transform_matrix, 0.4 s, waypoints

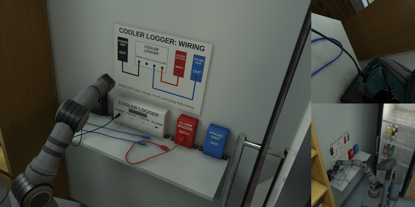R 582 31 43, 33 -4 -94, 14 99 0, 1, tips 17 29 90, 16 47 91, 6 38 53. Base. Camera -459 -454 746, 85 15 -51, 21 -97 7
matrix: -0.933 0.136 0.334 0.582 0.129 0.991 -0.042 0.031 -0.336 0.004 -0.942 0.043; gripper: 0.001; thumb: 0.017 0.029 0.090; index: 0.016 0.047 0.091; middle: 0.006 0.038 0.053
base: 0.000 0.000 0.000

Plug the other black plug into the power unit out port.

matrix: -0.932 0.128 0.340 0.592 0.122 0.992 -0.038 0.028 -0.342 0.006 -0.940 0.043; gripper: 0.000; thumb: 0.017 0.047 0.079; index: 0.020 0.029 0.078
base: 0.001 0.000 0.000
